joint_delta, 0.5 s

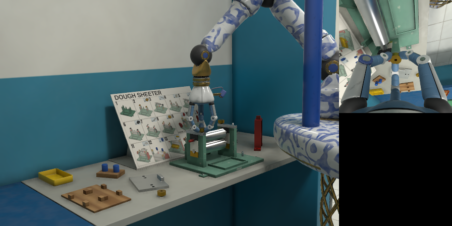R joints -54 35 32 107 -26 44 -69, 153 439 150, 1 1 -100, -98 21 0, 18, tips 0 -17 145, 15 9 146, -14 7 145. Torso joints 589. Base. Camera -1122 774 407, 97 -17 -15, -18 -98 -3

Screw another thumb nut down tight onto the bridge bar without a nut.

R439482420499564485791501t500526484i466481472m533483474 B500500500
